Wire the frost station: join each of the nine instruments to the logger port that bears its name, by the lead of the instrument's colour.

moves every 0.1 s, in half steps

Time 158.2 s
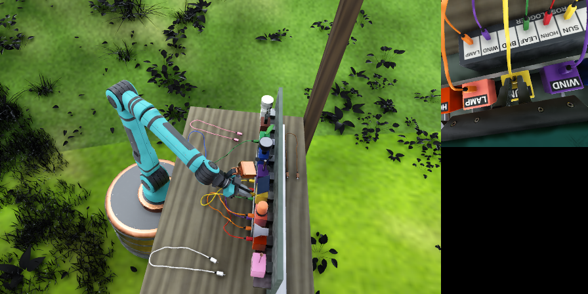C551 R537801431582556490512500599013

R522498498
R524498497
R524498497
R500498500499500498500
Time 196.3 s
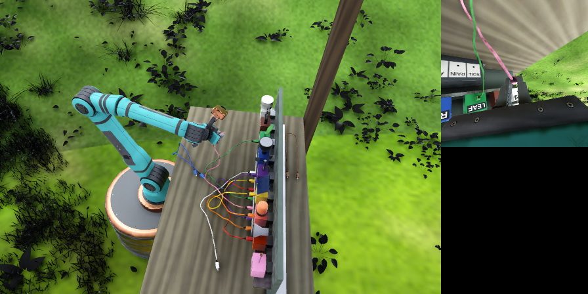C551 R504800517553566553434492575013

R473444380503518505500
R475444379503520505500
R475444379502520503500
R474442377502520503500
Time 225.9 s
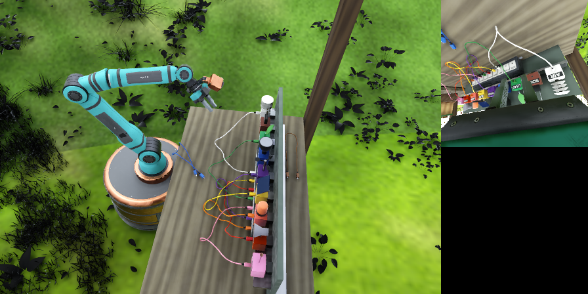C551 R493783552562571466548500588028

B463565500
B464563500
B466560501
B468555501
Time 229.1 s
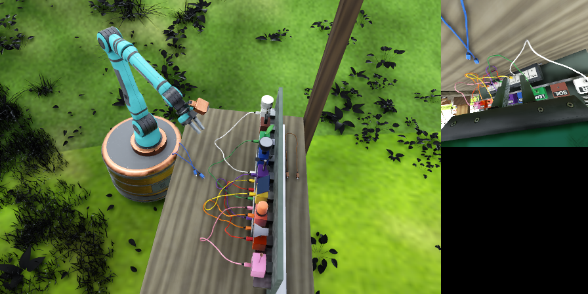C551 R478807527563567460554500584023

R500542355496506498500
R500542355
R500544358498506497500
R501546364498506497500
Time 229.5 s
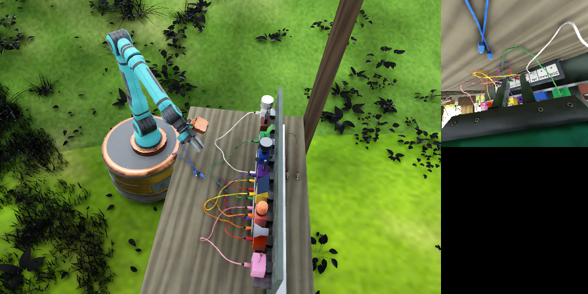C551 R478815502563565458556500583023

R501550379494506494500
R500554400492504491500
R499556432490502488500
R498554459489502486500
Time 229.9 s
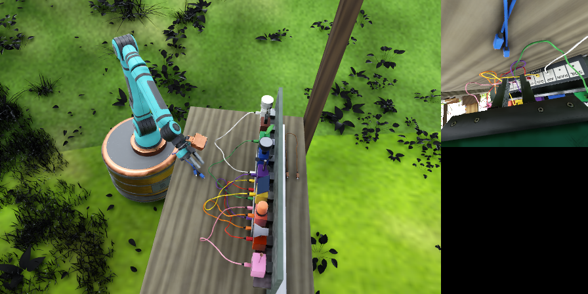C551 R478825485565560454558500581023

R499544484490500488500
R498530497492500491500
R498514501
R498504501
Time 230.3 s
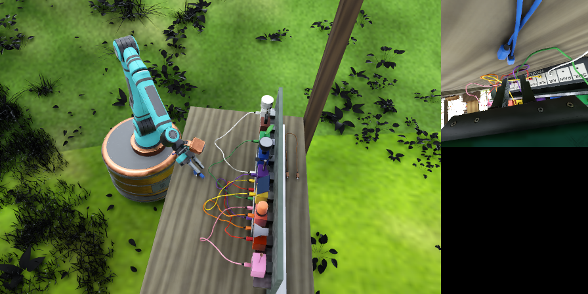C551 R478831483568555451558500581023

hold
hold
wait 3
R498496504
R498494504
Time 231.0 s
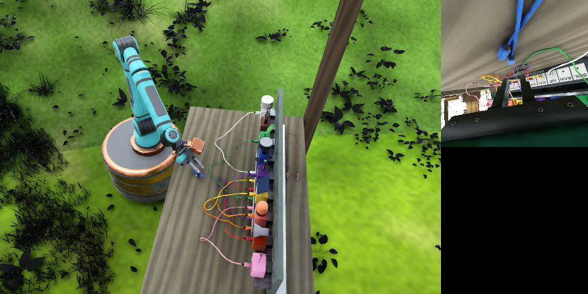C551 R478831483568555451558500581023

hold
R498496504
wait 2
R498504501500504500500
R500512500500508500500
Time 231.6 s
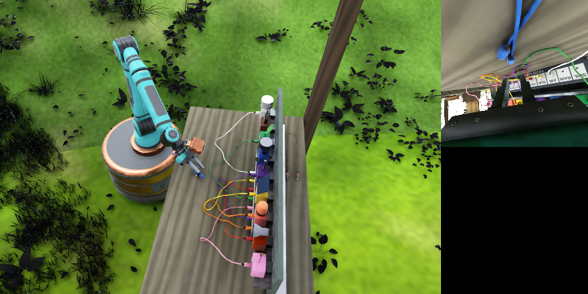C551 R478831484568555451558500581023

R503526501499514498500
R503538501499518498500
R501544502500516500500
R501542502500510500500
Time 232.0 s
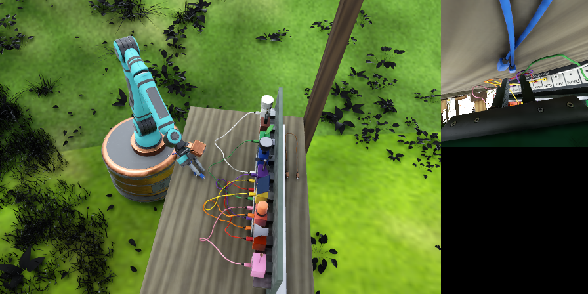C551 R479837483563554445566500575023

R499530503
R499522503500502500500
hold
hold
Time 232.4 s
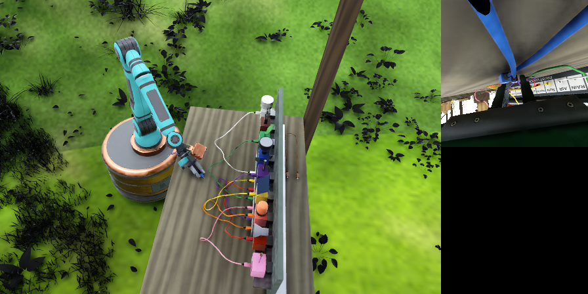C551 R479842483562554444567500574023

hold
R498498501500500500477
hold
hold
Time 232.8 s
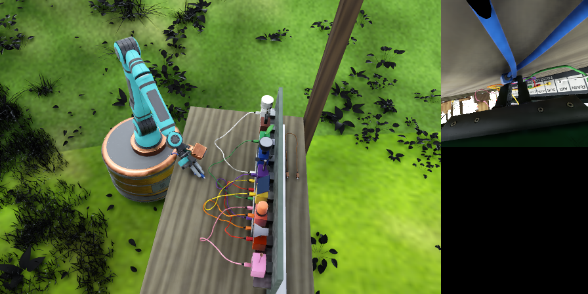C551 R479842483562554443567500574013

hold
hold
hold
R499492503
R499482503
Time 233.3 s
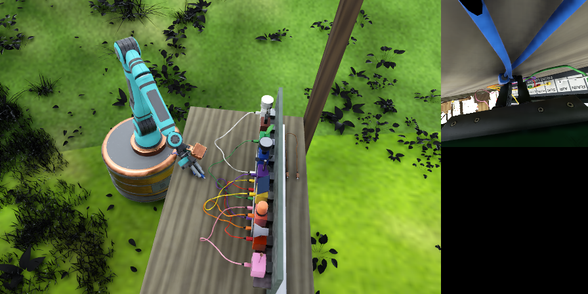C551 R479841483562554444567500574013

R499464503503500501500
R499450503504500502500
R502440503506498506500
R509436506507496507500
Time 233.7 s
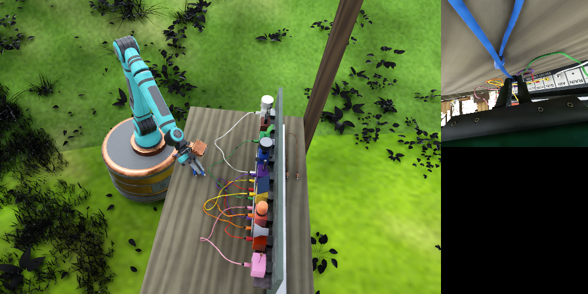C551 R479833483561557445567499574013

R514432508508494509500
R527430513509488511500
R549428521509478511500
R574434531510468508500
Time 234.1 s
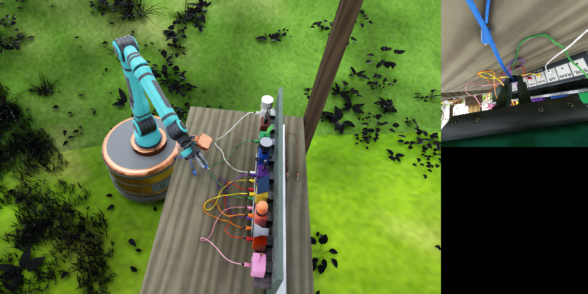C551 R485822486562564454560499580013

R599446539508458505500
R614464546507452503500
R622484550504448500500
R623504547505448497500
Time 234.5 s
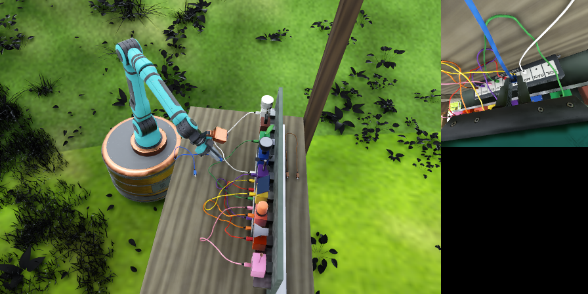C551 R505816493570567475536497593013

R621522541503454493500
R618532532502462489500
R613540521501474483500
R605542509499484479500
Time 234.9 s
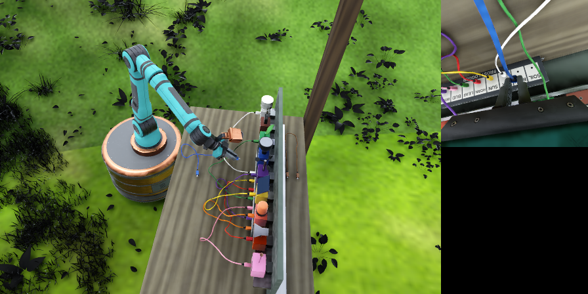C551 R526822498577563492515495599013

R596546498498494478500
R581546493497498481500
R564542492498502485500
R543534496498502489500
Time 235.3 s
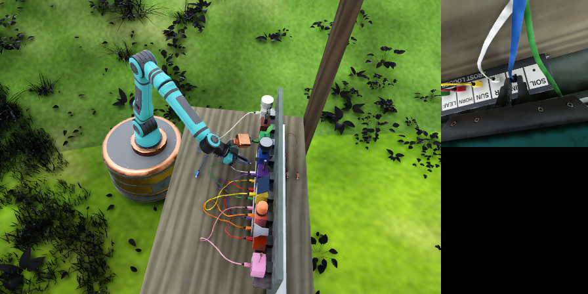C551 R540831496584554492513495599013

R526524500
R513512501
R503504501
hold
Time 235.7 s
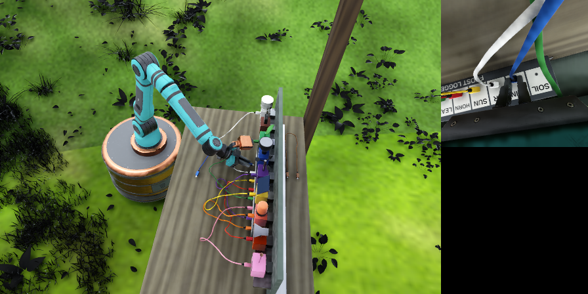C551 R542833496585553491513495599013

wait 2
R499498503
R504498502500498500500
R508498502
R512498500
R512498500
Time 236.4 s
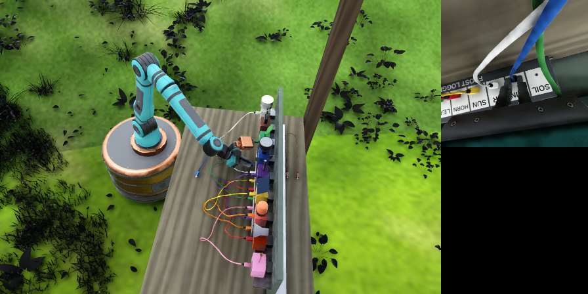C551 R543834496585553492513494599013

R512496500
R512496500
R512496500
R514496500500500500500
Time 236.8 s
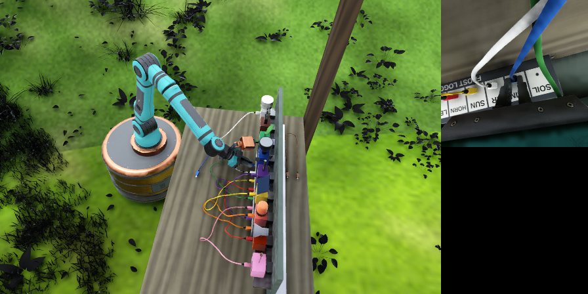C551 R545834496585553492512495599013

R516498499
R518498498
R521498499
R521498499
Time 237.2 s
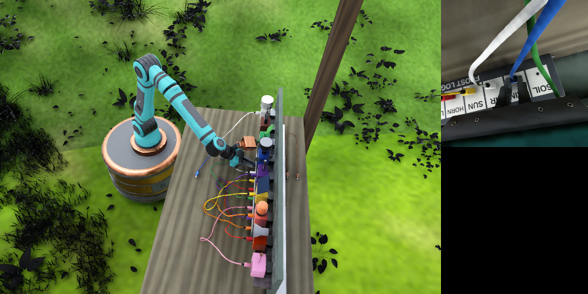C551 R547833496584554493512494599013

hold
R499498503499500498500
R498498501
hold
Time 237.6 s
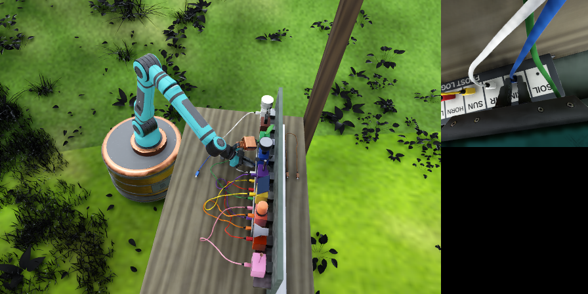C551 R547833496584554493512495599013

hold
hold
hold
R498496501
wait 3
R498496501500500500515
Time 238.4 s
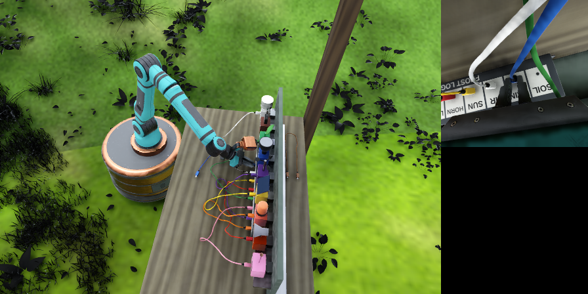C551 R547833496584554493512494599013

hold
hold
hold
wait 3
R495494503499500498500
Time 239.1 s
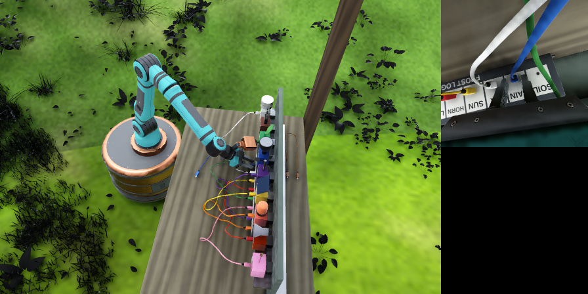C551 R547833495584554493512494599028

R492490503
R482480505
R468470506499500503500
R448458507501500509500
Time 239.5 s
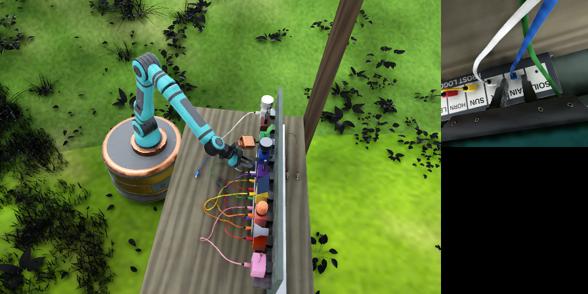C551 R544831496584554493512495599028

R431450511501500513500
R418446509503502519500
R412446511502506522500
R411452505502518522500
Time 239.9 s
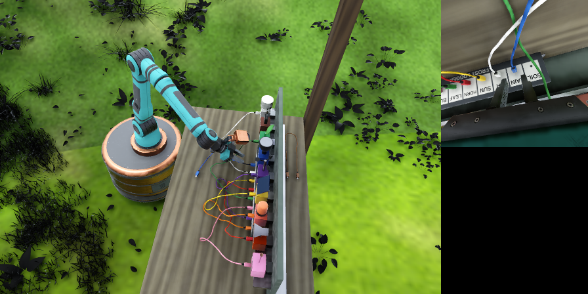C551 R531823497578562493514494599028

R417462501503530519500
R426470495504544517500
R432476491502552515500
R436480489503560512500
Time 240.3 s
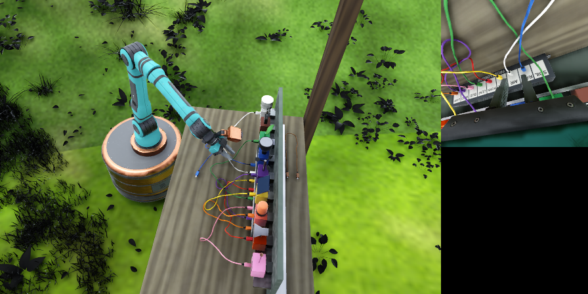C551 R518817497568570478536495593028

R438482488503562512500
R439482487504564510500
R439482487504564510500
R438484485503564508500
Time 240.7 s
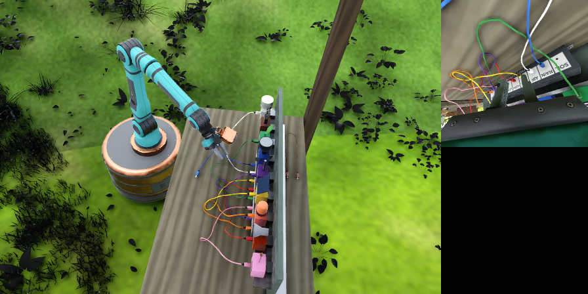C551 R507815494551575458568495573028

R436488486503564508500
R436496486498564504500
R438502488494564502500
R438510488490564499500
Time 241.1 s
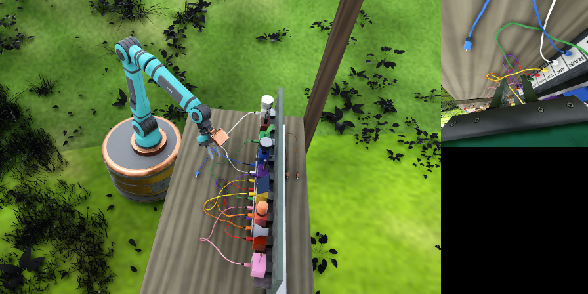C551 R496814491529576442591497542028

R439514487488564500500
R439518487486562500500
R439516487485562502500
R438518488485562502500
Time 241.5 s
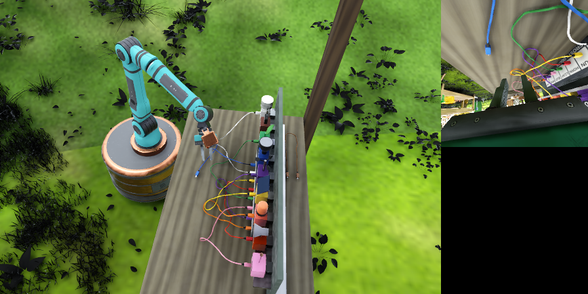C551 R485817489506571430600498506028

R439518489486562504500
R444528491484558505500
R452536492485550507500
R465546494484536508500
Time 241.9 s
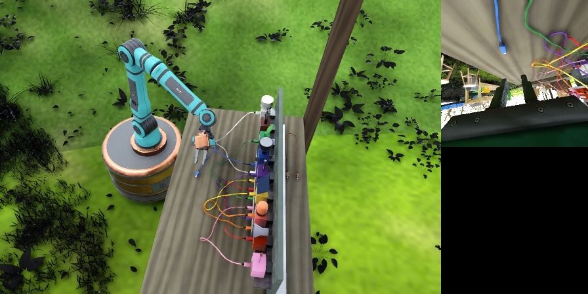C551 R475821487479564426596499472028

R477552498485524507500
R487546501487512506500
R494536502492506505500
R497520502
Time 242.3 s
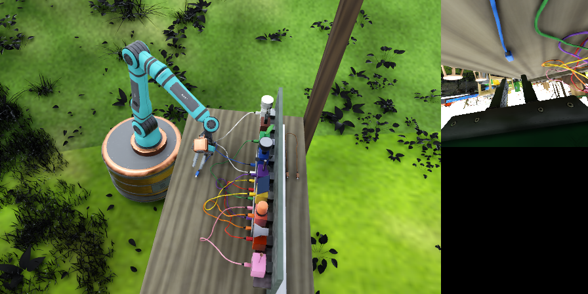C551 R473829486469558424592499462028

hold
hold
hold
R499504503
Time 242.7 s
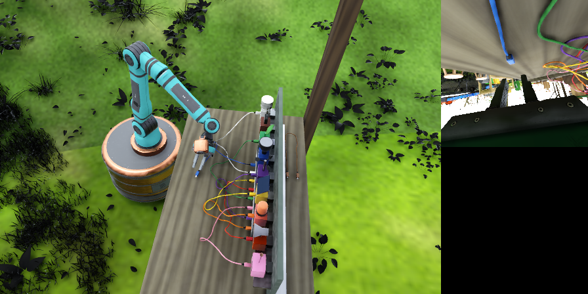C551 R472831486468557424592500461028

R499512503
R500528504499498498500
R500538504
R499542506
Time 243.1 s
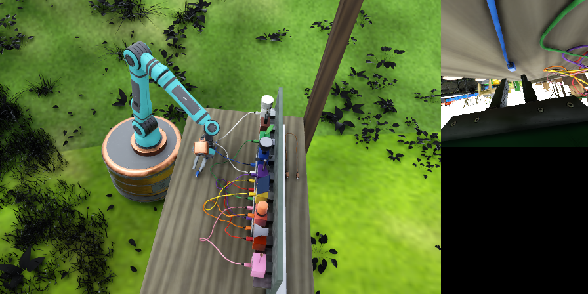C551 R473836486469557424592500462028

R499540506
R499530503
R499520503
hold
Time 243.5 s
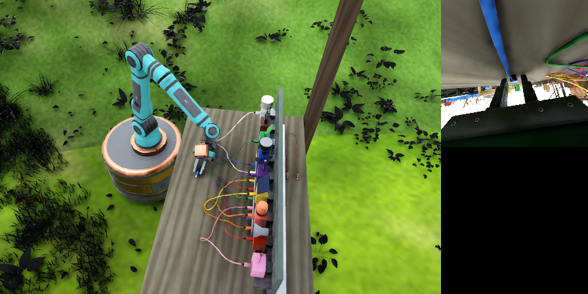C551 R473842487469557424592500462028

hold
R498498501
hold
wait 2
R499496503500500500472
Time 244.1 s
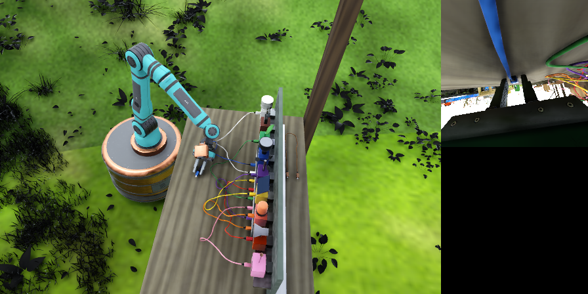C551 R473842487469557424592500462028

hold
hold
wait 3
R497490502
R497478502
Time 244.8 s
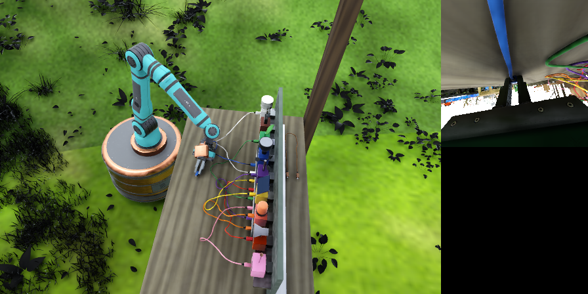C551 R473842487469557424592500462013

R499454503503498498500
R501432502508498497500
R507410503511492495500
R514400500514484496500
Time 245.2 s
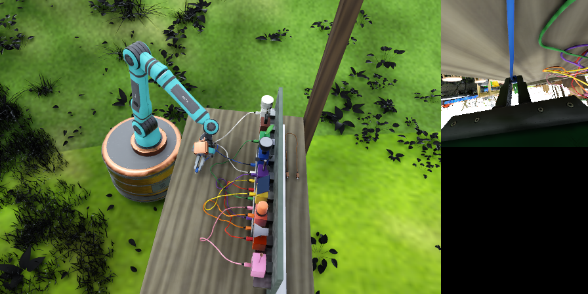C551 R473832487471560426593500463013

R527398502516468495500
R540406500516456495500
R550416501516444495500
R558422501517438496500
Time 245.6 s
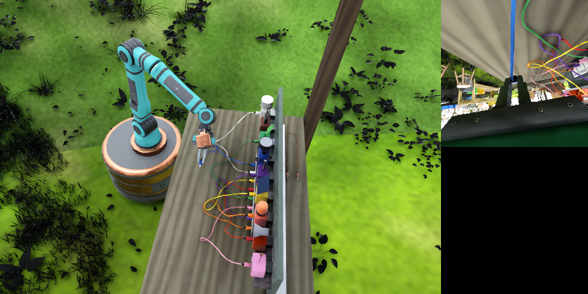C551 R479816486489568428599500486013

R560424502516434499500
R562424501514432500500
R562428501513432501500
R560434502510432501500
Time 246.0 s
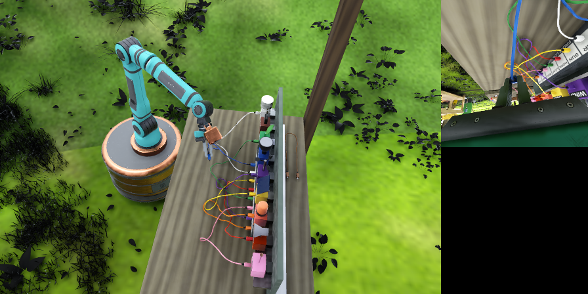C551 R490803486516575436597501525013

R560448502507432500500
R560464502502432499500
R562484501498432497500
R562498501496432493500
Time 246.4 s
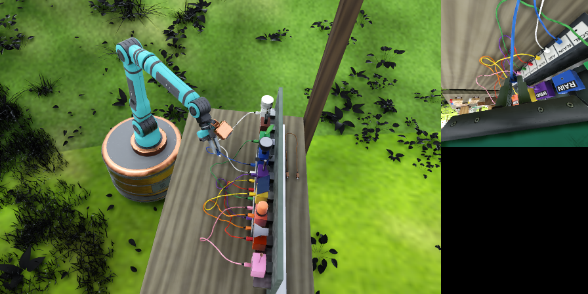C551 R501796486540576449579500562013

R560508502494432490500
R560512502492432488500
R560514502494432487500
R563514502494434487500
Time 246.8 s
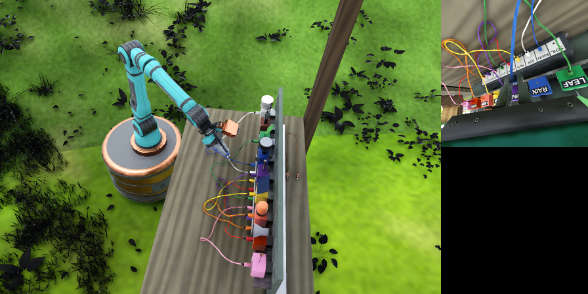C551 R512798486561572467547500588013

R568512499496440483500
R577512498495450482500
R587510495496464479500
R593510493498476478500
